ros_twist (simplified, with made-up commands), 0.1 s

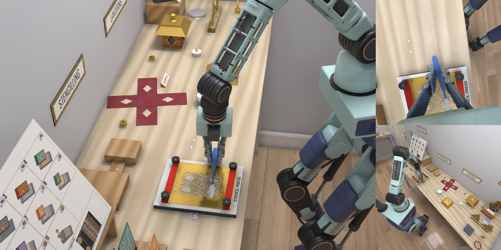R 484 112 46, -4 -17 -98, -97 26 -1, 14. Base. Camera 739 1319 1157, -11 -77 -63, -99 17 -3

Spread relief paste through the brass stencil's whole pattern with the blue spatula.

twist: {linear: {x: -0.020, y: 0.010, z: 0.000}, angular: {x: -0.03, y: 0.00, z: 0.09}}
gripper: {position: 0.006}
cmd_vel: {linear: {x: 0.000, y: 0.000}, angular: {z: 0.00}}
